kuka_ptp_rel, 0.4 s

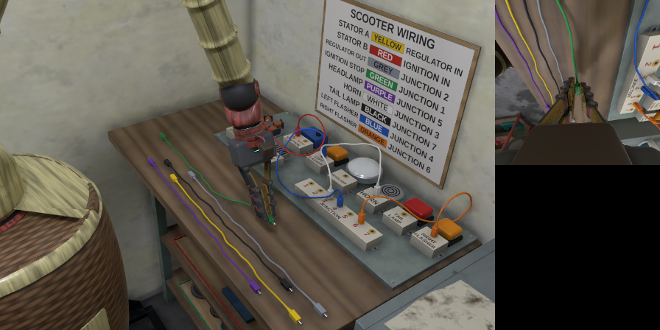R joints 94 34 41 83 -44 28 -37, -99 -538 69, -33 2 -94, -28 -96 7, 11. Torso joints 387. Base. Camera -707 133 806, 58 -59 -56, -71 -71 0

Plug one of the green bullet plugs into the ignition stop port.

PTP_REL {A1 0.25, A2 -8.57, A3 5.67, A4 0.56, A5 -4.67, A6 -7.65, A7 16.02}
GRIP(0.0)
